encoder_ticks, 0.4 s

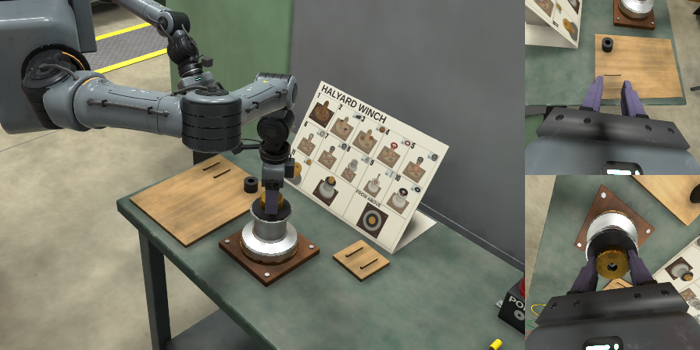R joints 104 47 -115 106 -73 5 168, 470 -267 162, 0 0 -100, 34 94 0, 54. L joints 60 69 -80 127 -38 -2 -116, 404 138 157, 22 -68 -70, -95 -31 0, 34. Torso joints 488. Base. Camera 121 -1312 1050, 24 77 -60, 96 -27 3
3226,2580,742,3257,1215,2102,3961,54,2727,2838,1138,3490,1612,2026,733,34,488,0,0,2048

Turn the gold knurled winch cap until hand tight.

3227,2580,743,3257,1213,2103,3962,69,2727,2838,1137,3490,1612,2026,733,34,488,0,0,2048
